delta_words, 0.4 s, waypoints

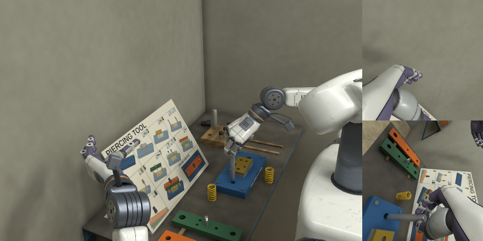R 140 655 1049, -29 90 32, -73 0 -69, 8, tips 15 35 124, 24 57 125, 6 58 126, -10 43 56, -22 42 51. L -194 437 773, 21 -13 97, 98 -2 -22, 96, tips 15 12 123, 21 -106 124, 4 -106 125, -13 -107 122, -28 -104 102. Base. Camera 1632, -3 45 89, 100 6 0

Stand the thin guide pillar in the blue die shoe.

R down 7 near 1 close 8t499512496i499495498m500493497r500500500l500500501 L right 0
